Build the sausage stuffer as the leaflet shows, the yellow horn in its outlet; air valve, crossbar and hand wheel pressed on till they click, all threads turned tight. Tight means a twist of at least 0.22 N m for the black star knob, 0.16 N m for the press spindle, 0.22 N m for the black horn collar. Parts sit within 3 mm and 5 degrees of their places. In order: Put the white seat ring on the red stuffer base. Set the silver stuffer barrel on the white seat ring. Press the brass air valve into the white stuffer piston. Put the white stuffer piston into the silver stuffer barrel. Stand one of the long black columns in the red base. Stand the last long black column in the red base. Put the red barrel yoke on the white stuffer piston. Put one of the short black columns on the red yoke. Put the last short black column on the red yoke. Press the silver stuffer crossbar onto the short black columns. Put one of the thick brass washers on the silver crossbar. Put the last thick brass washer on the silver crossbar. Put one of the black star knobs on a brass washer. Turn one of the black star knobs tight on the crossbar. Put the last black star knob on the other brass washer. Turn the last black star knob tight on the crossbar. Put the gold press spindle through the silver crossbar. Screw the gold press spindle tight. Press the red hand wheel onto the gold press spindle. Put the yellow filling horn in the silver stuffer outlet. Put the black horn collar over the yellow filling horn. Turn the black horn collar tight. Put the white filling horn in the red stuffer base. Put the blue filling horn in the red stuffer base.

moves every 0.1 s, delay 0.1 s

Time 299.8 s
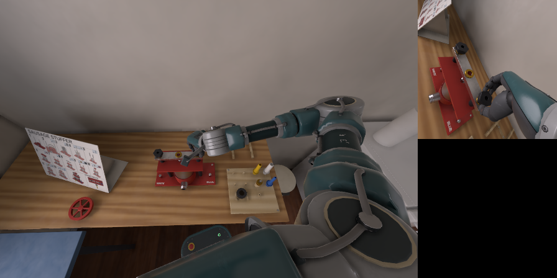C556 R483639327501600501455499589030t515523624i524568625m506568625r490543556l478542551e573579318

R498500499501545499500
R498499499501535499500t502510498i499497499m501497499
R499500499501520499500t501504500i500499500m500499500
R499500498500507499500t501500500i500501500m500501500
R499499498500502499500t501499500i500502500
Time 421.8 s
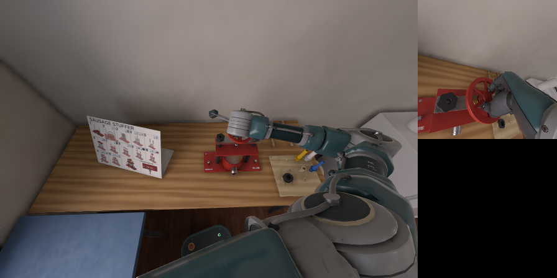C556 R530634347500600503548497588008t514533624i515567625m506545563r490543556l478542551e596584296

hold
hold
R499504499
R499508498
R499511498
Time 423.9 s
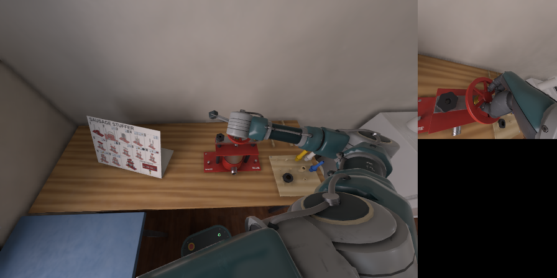C556 R530635347500600503548497587012t514530625i515568626m506545563r490543556l478542551e595584296

Rt500494499i500505499m500500502r500499501l500499501
R499493498t501488499i501509499m500499506r500499502l500500503
R499483498t502487499i501509499r500498506l500499504
R500478498t501494500i500504500m500500506r500499504l501497504
R500481497t501500501i500499501m500500506r500499507l501498505
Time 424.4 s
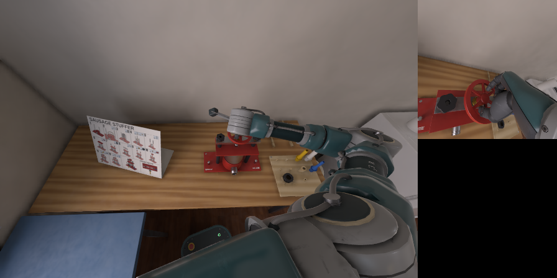C556 R530630347500600503548497588028t515518624i515578625m506544568r490541559l478541554e596583296

R500488497i500495501r500499505l500500503
Rt500502500l500501503
R499499499500501500500r500500502l501500502
Rm500500501l501500501
Rl501499501
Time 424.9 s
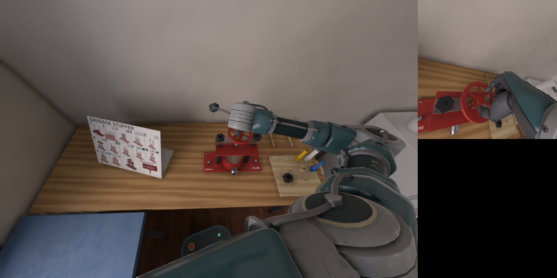C556 R530626347500600503549497587024t515520624i515574626m506544573r490540566l478540559e596582297

Rt500499500i500502500m500500501
Rt500491502i501510502m499500513
Rt500480501i502521501m498516536
Rt500473499i505526499m499547548
Rt500476498i505520498m498556537
Ri506512497m502546516
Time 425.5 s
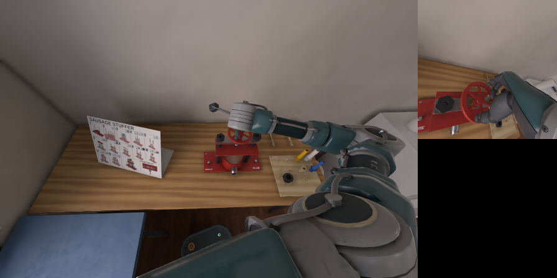C556 R530626347500600503549497587082t515494625i519601626m505581623r490540566l479539560e596582297

Rm502525502
Ri503503499
hold
hold
R501498498t500503501i500501500
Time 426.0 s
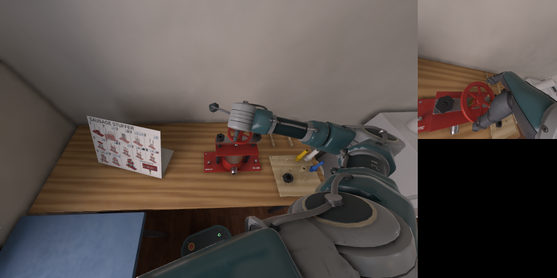C556 R530626347500600503549497587096t515488623i524603625m506606626r490540566l479539560e596582297

R508492495502503501500t500510501i500495500m500494500
R517488491505508501500t500515501i500489500m500489500
R533494484510515502500t500513500i500488500m500489500
R547504478513521502500t500511500i500489500m500488500
R555512475515525503500t500511500i500488500m500488500
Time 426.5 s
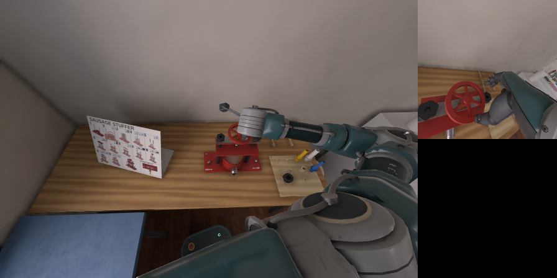C556 R541624342499599513563490577075t515503624i524592625m506595625r490540566l479539560e602576291

R555518477516526503500t500515500i500488500m500488500
R554523483516526503500t500513500i500489500m500488500
R553526491516526503500t500510500i500490500m500488500
R552529501515526503500t500502500i500495500m500489500
R548530510515525503500t500502500i500496500m500494500
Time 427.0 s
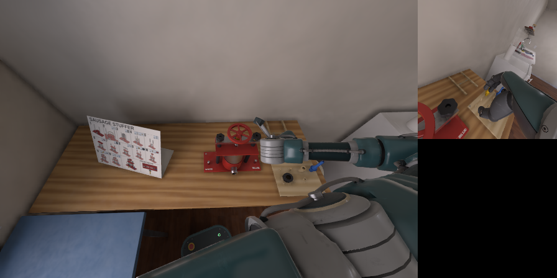C556 R571636336506592540592479534041t515520625i524575626m506577626r490540566l479539560e612562280

R539527515512521502500t500502499i500497499m500498499
R529523516510516501500t501514497i499492498m500495498r500500498l500500498
R524520517509514501500t500501500i500499500m500499500r500499500l500500499
R523519515508514502500t500507499i500497500m500495499r500500499l500500499e495526496
R523518512508514502500t499494501i501504501m500502501r500500501l500500501e497532486
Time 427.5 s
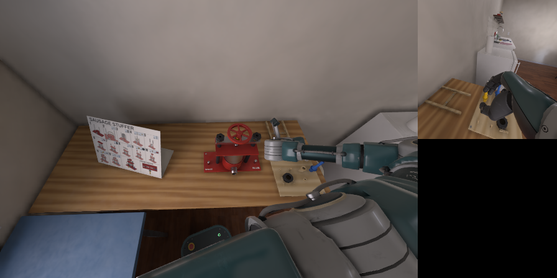C556 R590650345519582553598480496028t516527623i523569625m506570625r490540565l479539559e610570280

R525518508508513502500e495535483
R527518507509515502500e492537482
R535520506512520502500i500501500e486547477
R543524504514524503500e477556473
R548527499515525503500e469558475
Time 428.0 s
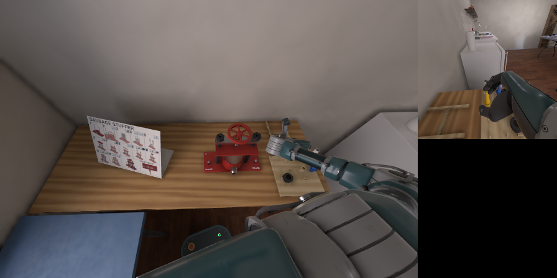C556 R608660351534573559592488462034t515523624i524572625m506572625r490540566l478539559e606590271

R545528496514524503500e462554483
R533530495511519502500e460546493
R519530497508512501500e462535501
R506524499504506500500e470524504
R499516500e479515504
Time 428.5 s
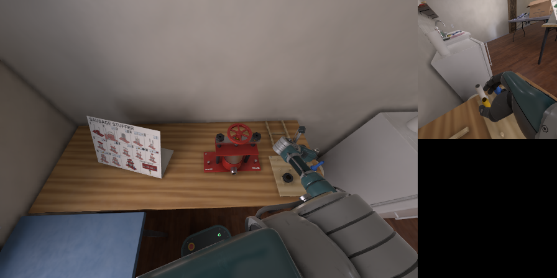C556 R628677350552563557573502431035t515522624i524572625m506572625r490540566l478539559e584618264

R497508501e489508503
Re496502502
hold
hold
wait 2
Re495504499
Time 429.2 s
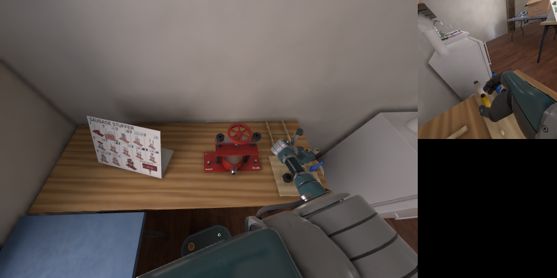C556 R628679350552563557573502431035t515522624i524572625m506572625r490540566l478539559e582620264

R499499499e486510497
R498500499e480513497
R498499500500499500500e478513498
R498500499e477512499
Re482508501
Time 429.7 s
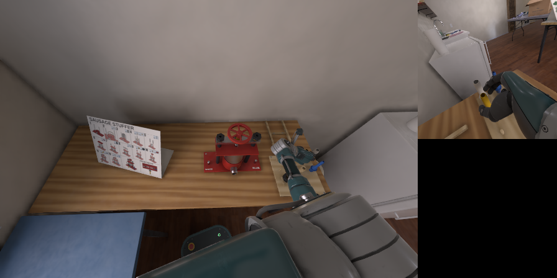C556 R628679350552563558573502432035t515522624i524572625m506572625r490540566l478539559e574625263

hold
hold
hold
hold
hold
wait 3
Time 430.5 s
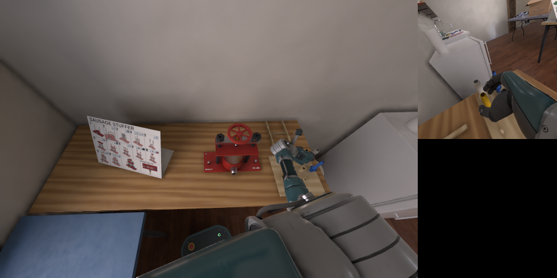C556 R628679350552563558573502432035t515522624i524572625m506572625r490540566l478539559e569628262

hold
R499507499500501500500
R498515500500502500500
R498520501
R498519500
R498515499
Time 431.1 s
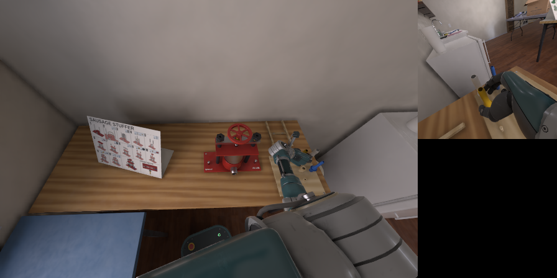C556 R628686351553563556572502430035t515522624i524572625m506572625r490540566l478539559e567628266

R499510498t500502500i500498500m500497500
R499505498t500504500i500496500m500495500
Ri500496500
Rt500503500i500496500m500495500
Rt500503500i500496500m500495500
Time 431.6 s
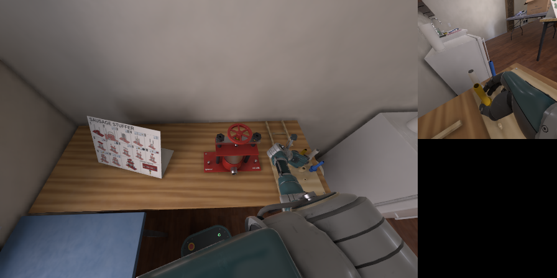C556 R628690350553563557572502430027t515526624i524568625m506567625r490540566l478539559e566628268

R500499499i500496500m500495500
Rt500503500i500496500m500495500
Rt500503500i500496500m500495500
Rt500503500i499500500m500495500
Rt500503500i500501500m500499500
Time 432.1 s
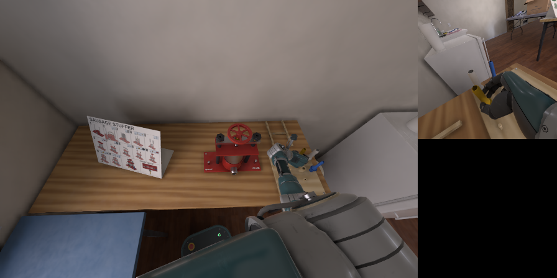C556 R628690350553563556572502430018t515530624i524564626m506560626r490540566l478539559e566628269

Rt500503501i500501500
Rt500504500
Rt500504500
Rt500505500
Rt500504500
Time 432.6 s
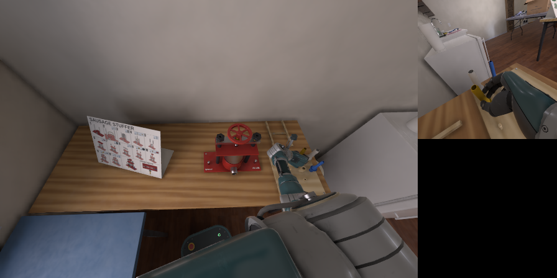C556 R628690351553563556572502430013t515534624i524565626m506560626r490540566l478539559e566628269

Rt500504500
Rt500505500
hold
Rt500503499i500497499m500497499
Rt501505498i499495499m500495498r500500498l501500499
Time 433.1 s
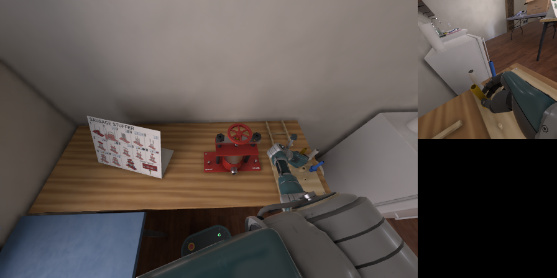C556 R628690351553563557572502430009t515539625i524565626m506561626r490540566l478539559e566628269

Rr500500497l501500498
Rt501506498i499494499m500496499l501500497
Rr500501498
Rt500504499r500501498l500501498
Rt500501500i500497500r500500499l500501500
